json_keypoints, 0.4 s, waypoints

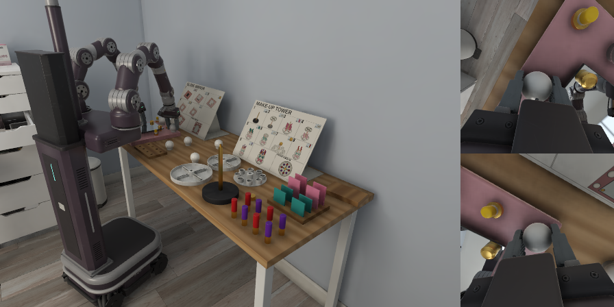R 479 -42 54, 20 7 -98, 33 -94 0, 43. L 458 218 48, 21 1 -98, 6 -100 0, 43. Base. Camera -706 -1239 600, 76 51 -40, 56 -83 1
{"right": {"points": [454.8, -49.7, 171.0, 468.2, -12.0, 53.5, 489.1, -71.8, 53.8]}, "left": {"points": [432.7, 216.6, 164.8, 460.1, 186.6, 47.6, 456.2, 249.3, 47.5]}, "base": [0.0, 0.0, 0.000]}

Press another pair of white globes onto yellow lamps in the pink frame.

{"right": {"points": [455.3, -49.6, 169.6, 465.6, -4.7, 52.1, 490.8, -78.8, 52.0]}, "left": {"points": [434.7, 216.9, 153.8, 460.2, 191.5, 36.3, 457.0, 244.4, 36.1]}}
